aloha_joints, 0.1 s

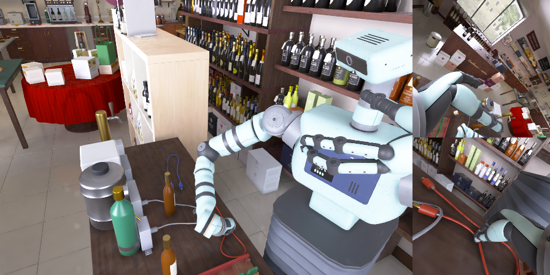R joints 32 50 -62 101 -142 128 25, 232 -262 15, -11 -23 -97, -98 20 6, 0, tips 10 37 105, 15 42 105, 2 45 106. L joints 89 71 -34 98 138 -66 122, 426 93 698, -17 -99 -4, -90 14 42, 81, tips 13 10 103, 18 -89 104, 3 -89 105. Torso joints 371. Base. Camera 713 198 822, -55 -67 -50, -78 63 2
[1.551, 1.236, -0.592, 1.716, 2.402, -1.150, 2.133, 1.00, 0.013, 0.010, 0.103, 0.018, -0.089, 0.104, 0.003, -0.089, 0.105, 0.557, 0.872, -1.086, 1.771, -2.479, 2.237, 0.430, 0.00, 0.010, 0.037, 0.105, 0.015, 0.042, 0.105, 0.002, 0.045, 0.106, 0.371, 0.000, 0.000, 0.000]

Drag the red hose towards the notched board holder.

[1.552, 1.236, -0.591, 1.717, 2.402, -1.150, 2.134, 1.00, 0.013, 0.010, 0.103, 0.018, -0.089, 0.104, 0.003, -0.089, 0.105, 0.557, 0.871, -1.086, 1.774, -2.481, 2.237, 0.434, 0.15, 0.013, 0.025, 0.105, 0.017, 0.055, 0.106, 0.003, 0.056, 0.106, 0.371, 0.000, 0.000, 0.000]
